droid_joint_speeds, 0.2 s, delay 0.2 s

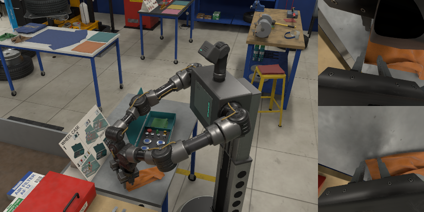R joints 71 -2 -95 39 -68 0 27, 595 -37 866, -4 17 -98, -97 -23 0, 36. L joints 72 4 -100 59 -62 -6 66, 577 38 866, 4 -17 -98, -97 -23 0, 36. Torso joints 862. Base. Camera 734 1236 2168, -23 -81 -54, -96 29 -2

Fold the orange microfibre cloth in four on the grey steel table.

[-0.01, -0.05, -0.01, -0.05, 0.01, 0.01, 0.00, 0.67, -0.02, 0.03, 0.00, 0.01, 0.02, 0.00, -0.02, 0.67, 0.000, 0.000, 0.000, 0.00]
